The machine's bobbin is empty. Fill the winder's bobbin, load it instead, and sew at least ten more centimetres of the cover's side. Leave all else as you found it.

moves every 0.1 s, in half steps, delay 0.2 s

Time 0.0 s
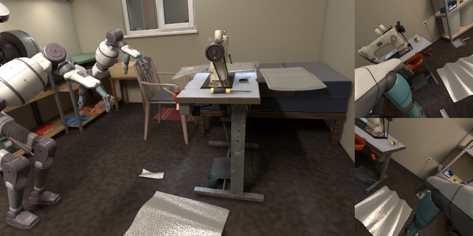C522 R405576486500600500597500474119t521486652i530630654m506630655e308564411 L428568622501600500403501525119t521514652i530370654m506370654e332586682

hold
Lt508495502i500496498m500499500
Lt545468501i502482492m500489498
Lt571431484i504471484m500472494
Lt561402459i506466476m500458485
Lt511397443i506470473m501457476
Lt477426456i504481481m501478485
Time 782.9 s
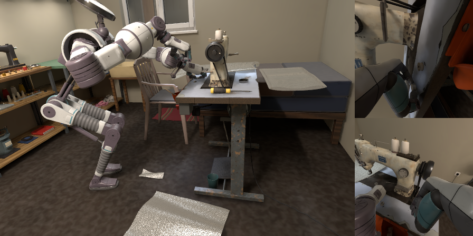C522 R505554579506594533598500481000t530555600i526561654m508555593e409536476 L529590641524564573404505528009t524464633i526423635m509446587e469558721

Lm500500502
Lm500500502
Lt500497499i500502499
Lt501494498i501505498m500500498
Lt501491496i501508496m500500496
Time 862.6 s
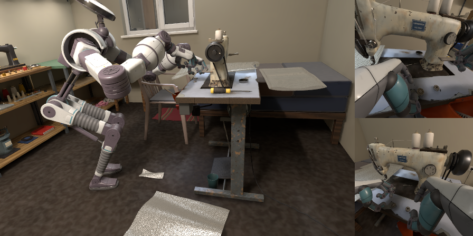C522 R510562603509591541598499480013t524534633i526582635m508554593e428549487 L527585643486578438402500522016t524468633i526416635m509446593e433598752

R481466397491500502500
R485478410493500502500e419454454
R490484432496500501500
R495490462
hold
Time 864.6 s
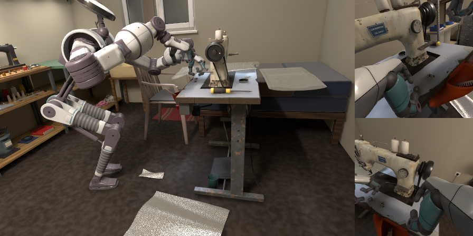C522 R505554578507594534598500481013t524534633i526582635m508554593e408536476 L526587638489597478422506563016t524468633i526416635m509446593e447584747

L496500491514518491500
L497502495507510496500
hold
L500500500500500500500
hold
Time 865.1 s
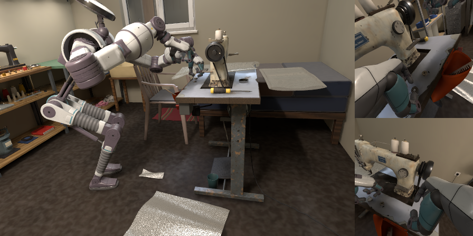C522 R505554578507594534598500481013t524534633i526582635m508554593e408536476 L525588636496600491433503574016t524468633i526416635m509446593e450580745

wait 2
L500504500
L500508500
L500510500
L500510500
L500510500
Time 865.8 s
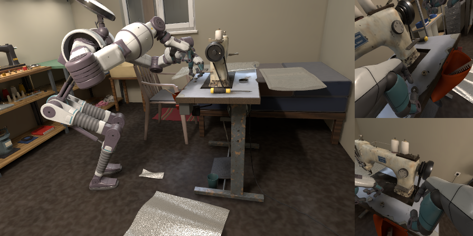C522 R505554578507594534598500481013t524534633i526582635m508554593e408536476 L525589636496600491433503574016t524468633i526416635m509446593e450581745

L500512500
L500512500
L500510502
L500506502
L500502500
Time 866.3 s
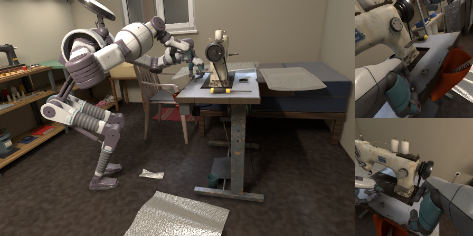C522 R505554578507594534598500481013t524534633i526582635m508554593e408536476 L525591636496600491433503574016t524468633i526416635m509446593e449582746

hold
hold
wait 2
L500498502
hold
hold
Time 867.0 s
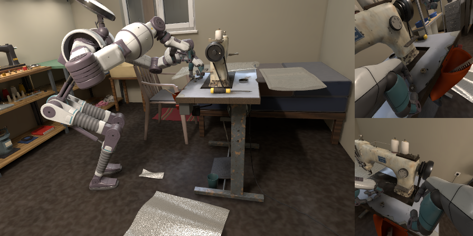C522 R505554578507594534598500481013t524534633i526582635m508554593e408536476 L525592636496600491433503574016t524468633i526416635m509446593e449582746

hold
Lt500498500i500502500
Lt500495500i501505500
hold
Li500504500
hold
Lt500503500
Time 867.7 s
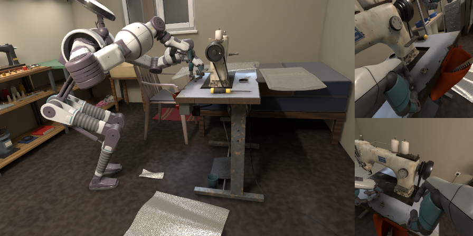C522 R505554578507594534598500481013t524534633i526582635m508554593e408536476 L525591636496600491433503574009t524463633i526421636m509446593e449582746

Lt500501499i500503499m500500498
Lt500499499m500501496
Lt500497499i500504498
Lm500500496
Lt500497499m500500496
Li500503499m500500496
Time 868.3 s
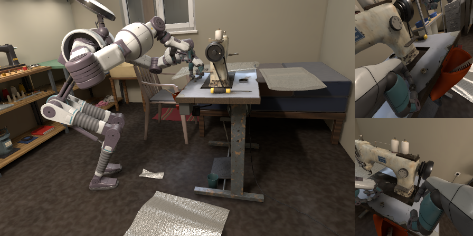C522 R505554578507594534598500481013t524534633i526582635m508554593e408536476 L525591636496600491433503574009t524464633i526423635m509447589e449582746

Lm500500496
Lm500500497
hold
Lm500498498
Li500503500m500498499
Lt500499500i500502500m500499500
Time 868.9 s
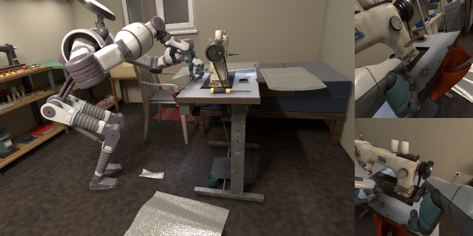C522 R505554578507594534598500481013t524534633i526582635m508554593e408536476 L525591636496600491433503574008t524464633i526423635m509447583e449582746

Lm500500502
hold
Lm500500503
Lt501500500i500501499m500501503
Lm500501504
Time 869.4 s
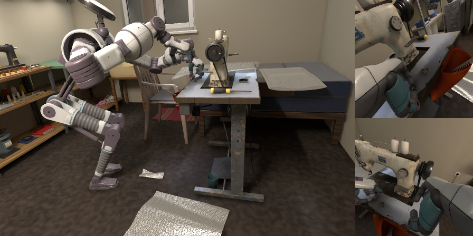C522 R505554578507594534598500481013t524534633i526582635m508554593e408536476 L525591636496600491433503574009t524464633i526423636m509445585e449582746

Lm500500503
Lt500498499i501503499
Lt500496498i501505498m500500499
Lt500495498i501506498m500500496
Lt500494498
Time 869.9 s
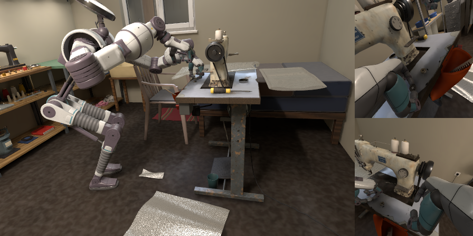C522 R505554578507594534598500481013t524534633i526582635m508554593e408536476 L525591636496600491433503574009t525464633i527423635m509446588e449582746

Lm500500496
Lm500500496
hold
Lm500499497
hold
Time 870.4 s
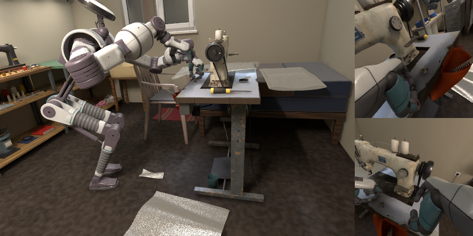C522 R505554578507594534598500481013t524534633i526582635m508554593e408536476 L525591636496600491433503574008t524463633i527424635m509446581e449582746

hold
L500498500500490500500
L501496502500478500500e499498506
L501496502500470500500
R500500500 L503498503500470498500
L502500500500472498500
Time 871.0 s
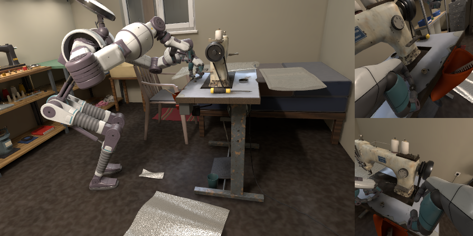C522 R505554578507594534598500481013t524534633i526582635m508554593e408536476 L525591637496600491426503568009t524463633i527424635m509445579e449582746

L502500500500472500500
L501500502500472500500
L501500502502470500500
L501500502502470500500
L502498500502472499500
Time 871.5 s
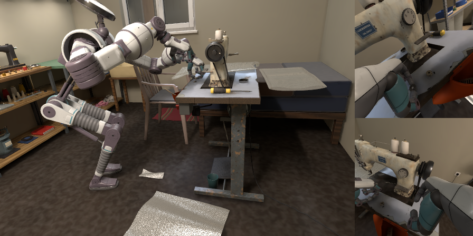C522 R505554579507594534598500481013t524534633i526582635m508554593e408537476 L526591637499599490410503544009t524463633i527424635m509445579e448584745

L501500502500472498500
L501500502500472500500
L501502502500472500500e508500485
L502500500502472500500
L502500500502470500500
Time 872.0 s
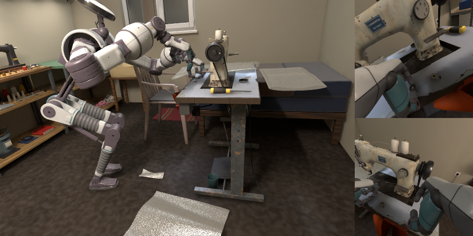C522 R505554579507594534598500481013t524534633i526582635m508554593e408537476 L527591638502599490402504521009t524463633i527424635m509445579e449586741

L501500502502470500500
L501502502502472499500
L501504502502474499500
L500504500500482500500
hold
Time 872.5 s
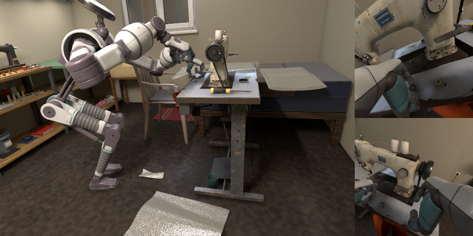C522 R505554578507594534598500481013t524534633i526582635m508554593e408537476 L527591638504600491400504498009t524463633i527424635m509445579e451587736

hold
hold
Lt501497499i500503499
Lt500501500i500501500
Li500499500
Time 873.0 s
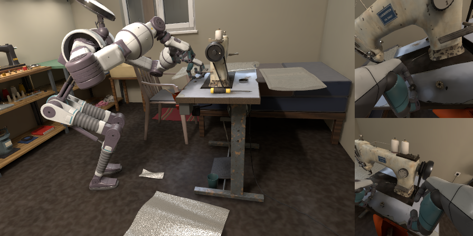C522 R505554579507594534598500481013t524534633i526582635m508554593e408537476 L527591638504600491400503492009t524463633i526424635m509445579e451587735

Lt500501500
Li500499500
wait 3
Lt500505500i500496499
Lt500507501i499493499m500501505
Lt500504500m500500507
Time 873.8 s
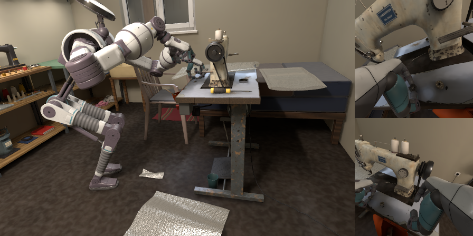C522 R505554578507594534598500481013t524534633i526582635m508554593e408537476 L527591638504600491400503492011t524465633i526422635m509445579e451587735

Lt500499500i499498500m500500507
Li500500501m500500507
Lm500501506
hold
Lm500500502
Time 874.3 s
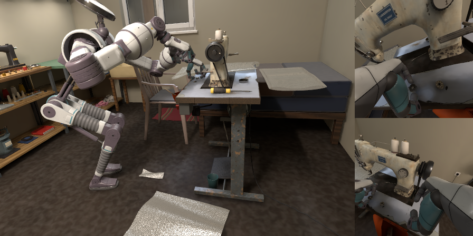C522 R505554578507594534598500481013t524534633i526582635m508554593e408537476 L527592638504600491400503492018t524469633i525416635m509446590e451587735

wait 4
L500496500
L500492500
hold
hold
hold
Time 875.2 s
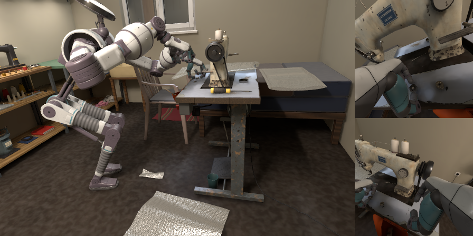C522 R505554578507594534598500481013t524534633i526582635m508554593e408537476 L527591638504600491400503492017t524468633i525416635m509446592e452587735

L502500500506506499500
L502500499513512499500
L500498498520520501500
L500498498524524502500e520462503
L500498498527526500500
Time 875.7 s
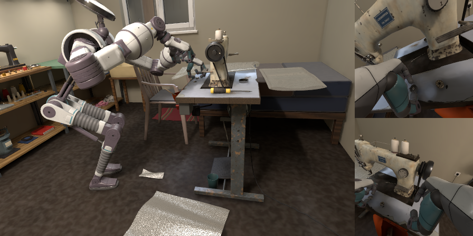C522 R505554578507594534598500481013t524534633i526582635m508554593e408537476 L527590639504600501400504502017t524468633i525416635m509446592e453584735

L502498499527526498500
L501500496529524499500
L500498498532520497500
L499498496534516496500
L499498498534510494500
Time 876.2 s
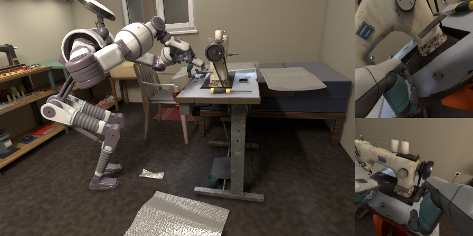C522 R505554579507594534598500481013t524534633i526582635m508554593e408537476 L528590639507597523402502522017t524468633i525416635m509446592e458575734

L499498496535506490500
L499498496536502488500e525462473
L499500496536500488500
L499498498536500488500
L499500498536500488500
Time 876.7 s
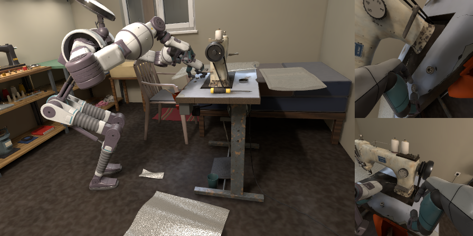C522 R505554578507594534598500481013t524534633i526582635m508554593e408537476 L528589640517584551404503527017t524468633i525416635m509446592e464566728

L498500500536500486500
L499502498529500489500
L500502498523500491500
hold
L500500500504500499500
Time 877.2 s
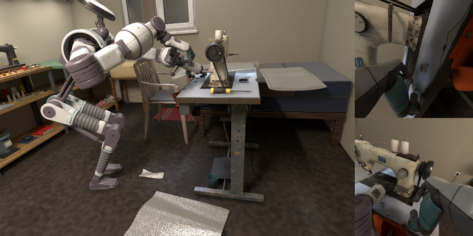C522 R505554578507594534598500481013t524534633i526582635m508554593e408537476 L528589640524565572404505528017t524468633i525416635m509446592e468560721

hold
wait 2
L498502500
Le502494499
L498504500
L500504500
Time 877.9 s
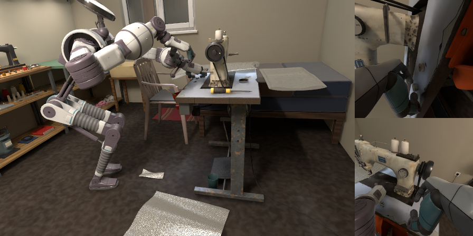C522 R505554578507594534598500481013t524534633i526582635m508554593e408537476 L528589640525564573404505528017t524468633i525416635m509446592e468559720

L498506500
L498504500
hold
hold
hold
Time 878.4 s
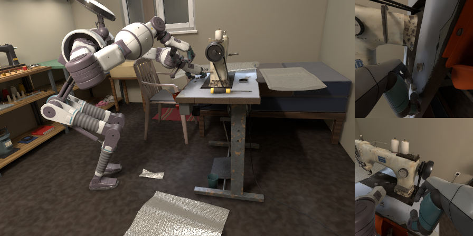C522 R505554578507594534598500481013t524534633i526582635m508554593e408537476 L528590640525564573404505528017t524468633i525416635m509446592e468559720

hold
L500502500
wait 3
Lt500497501i500504500
Lt501495500i501505500
Li501505500
hold
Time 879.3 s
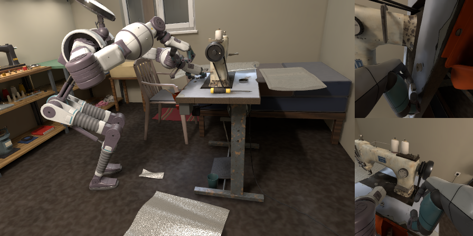C522 R505554578507594534598500481013t524534633i526582635m508554593e408537476 L528590640525564573404505528013t524466633i526419636m509446592e468560720

hold
Lt500499500
Lt500502500i500502499
Lt500502500m500500497
Lt500500499i500503499m500501496
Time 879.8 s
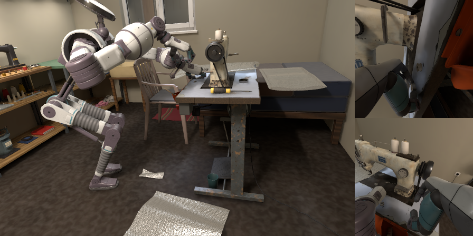C522 R505554578507594534598500481013t524534633i526582635m508554593e408537476 L528590640525564573404505528010t524464633i526422635m509446592e468560720

Lm500500496
Lm500500497
Lt500499500m500499497
Li500502500
hold
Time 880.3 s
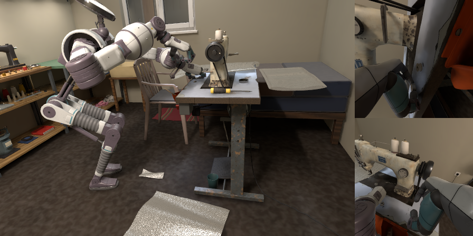C522 R505554578507594534598500481013t524534633i526582635m508554593e408537476 L528590640525564573404505528009t524464632i526423635m509446587e468560720

Lt500499500
hold
hold
hold
Lm500500501
hold
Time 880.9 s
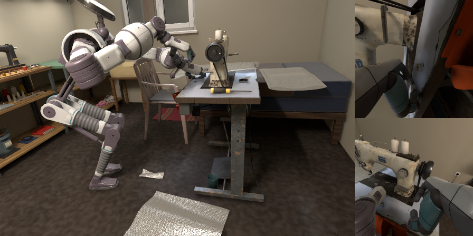C522 R505554578507594534598500481013t524534633i526582635m508554593e408537476 L528590640525564573404505528009t524464633i526423636m509446587e468560720

Lt501500500m500501502
Li500501500m500501503
hold
Lt500499500i500502499m500500502
Lt500497499i501504498m500499499
Lt500496499m500500496
Li501505499
Lm500500496
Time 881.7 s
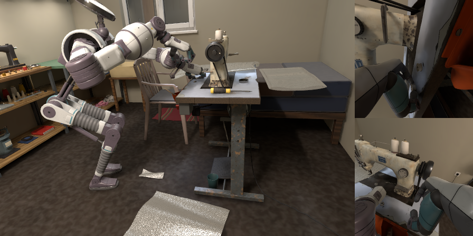C522 R505554578507594534598500481013t524534633i526582635m508554593e408537476 L528590640525564573404505528009t524464633i526424635m509446589e468560720

Lt501496499m500500496
Lt501495499i501505498m500500496
Lt501494498i501506497m500500496
Lt501493498i501507497m500499497
Lt501494498i501506497
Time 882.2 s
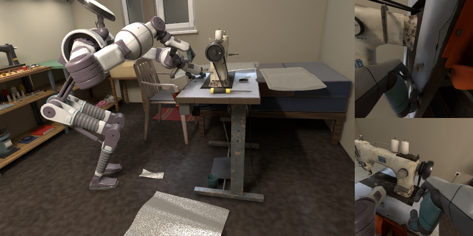C522 R505554578507594534598500481013t524534633i526582635m508554593e408537476 L528590640525564573404505528008t524463633i527424636m509446581e468560720

Lt501496498i501504498m500499499
hold
hold
L502498500t500496499
L502496499t500495499i500505498
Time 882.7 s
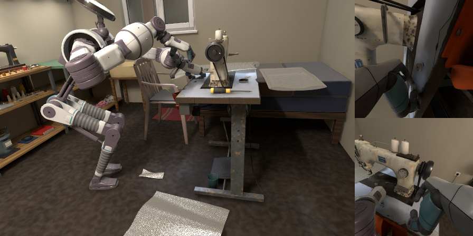C522 R505554579507594534598500481013t524534633i526582635m508554593e408537476 L528590640525564573404505528008t524463633i527424635m509445579e468560720

L500494500t500496499i500504498
L498494500
L500496500t501496499
hold
hold
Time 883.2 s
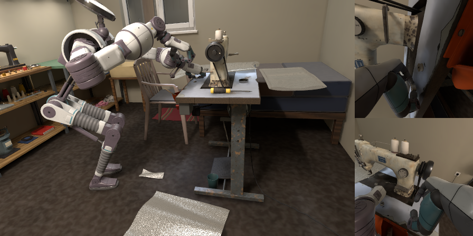C522 R505554578507594534598500481013t524534633i526582635m508554593e408537476 L528589640525564573404505528008t524463633i526424635m509445579e469559720

hold
L500498502487500503500
L499496504475498509500
L501496506467498511500
L501496504467500511500
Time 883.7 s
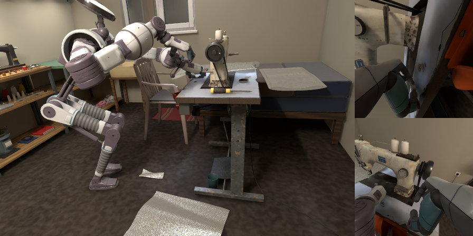C522 R505554578507594534598500481013t524534633i526582635m508554593e408537476 L528589640524568569404505528008t524463633i526424635m509445579e467561722

L501498504467500511500e481522535
L501496504467500511500
L503496505467500511500
L503498505467500511500
L501500504469498511500
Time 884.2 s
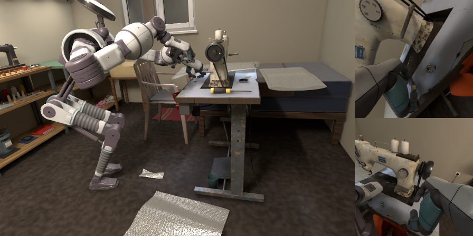C522 R505554578507594534598500481013t524534633i526582635m508554593e408536476 L527589640516587547404503526008t524463633i526424635m509445579e463568730

L501500504469498511500
L501500502467500511500
L501500504467500509500e475528529
L501500506467500511500
L501500504467500511500
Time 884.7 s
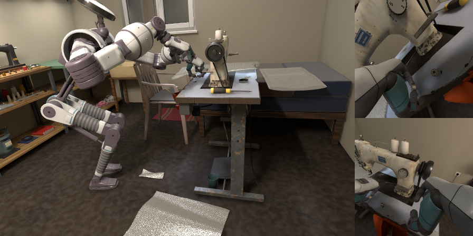C522 R505554578507594534598500481013t524534633i526582635m508554593e408536476 L528589640506598520403501525008t524463633i526424635m509445579e457575737

L501502504467498511500
L501504502467498511500
L501504502467500511500
L501504504467500511500
L501504504467498511500
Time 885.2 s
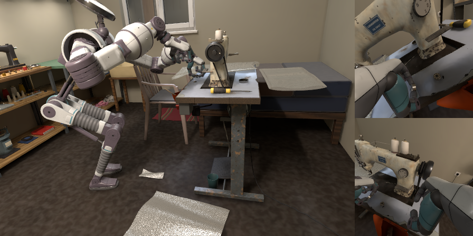C522 R505554578507594534598500481013t524534633i526582635m508554593e408536476 L527589639496599489403499525008t524463633i526424635m509445579e450584742

L501504504467498511500e469532517
L501506504467500511500
L501508504467500511500
L501508504467498511500
L500506502467498511500
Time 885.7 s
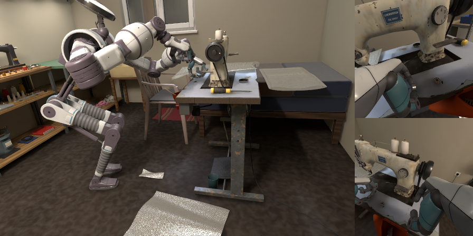C522 R505554578507594534598500481013t524534633i526582635m508554593e408536476 L527590639488592464403497525008t524463633i526424635m509445579e442593746

L500506502467500511500
L500506502469500509500
L501506502480500506500
hold
hold
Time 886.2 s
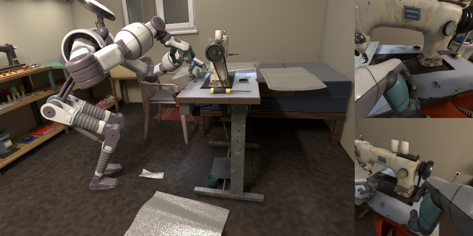C522 R505554579507594534598500481013t524534633i526582635m508554593e408537476 L527591639480577440403495525008t524463633i526424635m509445579e434601746

hold
hold
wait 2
L500502500
hold
hold
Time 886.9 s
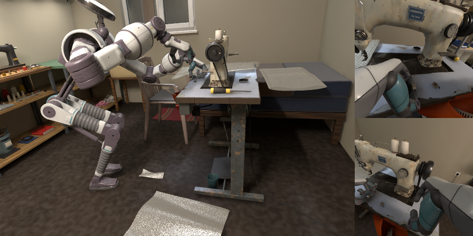C522 R505554578507594534598500481013t524534633i526582635m508554593e408537476 L527591639480577439403495526008t524463633i526424635m509445579e434601746

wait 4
L498502500
hold
L500502500
hold
hold
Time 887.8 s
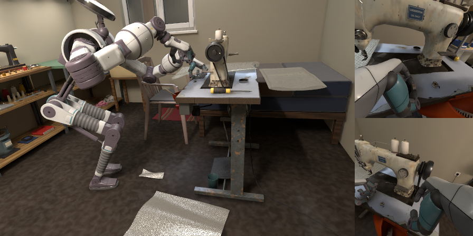C522 R505554578507594534598500481013t524534633i526582635m508554593e408537476 L527591639480577439403495526008t524463633i526424635m509445579e434602746

R503508515502500500500
R503518532506500499500
R504530550511498498500
R506534559513498497500
R507538567515498497500
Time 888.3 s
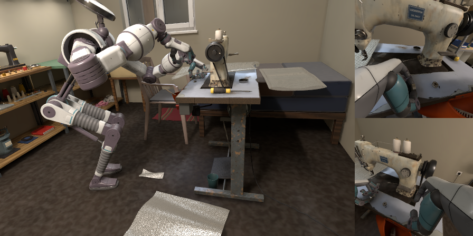C522 R505557584507592537598500481013t524534633i526582635m508554593e411539477 L527591639480577439403495526008t524463633i526424635m509445579e434602746

R508538568515500497500
R508538568515500497500e532534520
R507538567513500497500e532532520
R508538568515500497500
R511540566515498495500
